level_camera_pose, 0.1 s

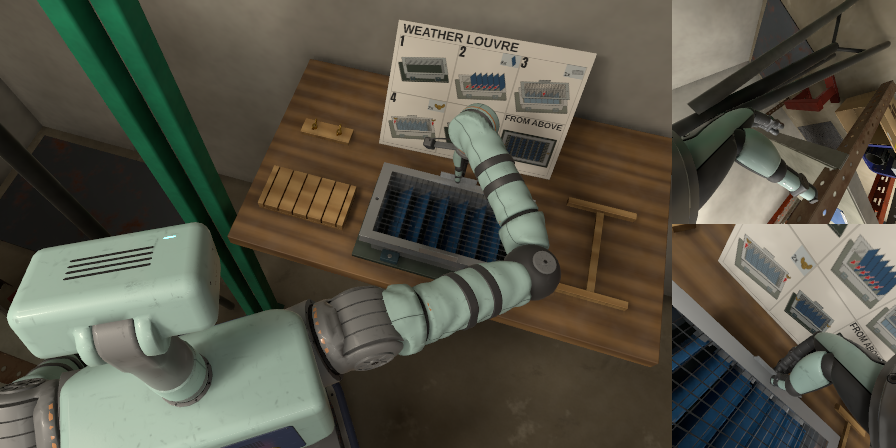R 223 1002 617, -8 92 -39, 34 39 86, 0, tips 13 33 104, 17 42 104, 6 44 105. L -515 1230 378, -58 49 -65, 51 -40 -76, 81, tips 13 10 103, 18 -89 104, 3 -90 105. Base. Camera 1968, -4 89 45, 100 5 0
R556751404492592461534539586000t500500500i500500500m500500500 L371808345442549435551460424081t500500500i500500500m500500500 B500500500

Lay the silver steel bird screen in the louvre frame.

R556751404491592461533540585000t504529484i499484491m498491495
